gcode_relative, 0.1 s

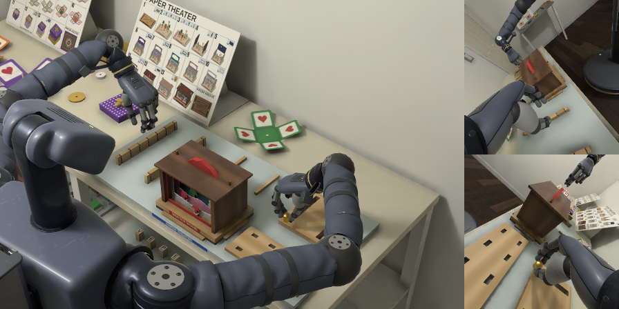R 607 -155 884, 0 5 -100, 3 100 5, 11, tips 15 34 124, 24 60 125, 6 61 125, -10 41 57, -21 40 52. L 581 288 992, 0 0 -100, 12 99 0, 27, tips 15 -26 125, 24 -68 126, 6 -68 126, -10 -41 66, -21 -39 60. Base. Camera -488 -757 2066, 64 45 -62, 57 -82 -1

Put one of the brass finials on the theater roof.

T1 G91 G1 X-0.3 Y6.5 Z20.9 A0.0 B0.0 C-1.8 S0.0
T2 G91 G1 X0.0 Y0.0 Z0.0 A0.0 B0.0 C0.0 S27.8
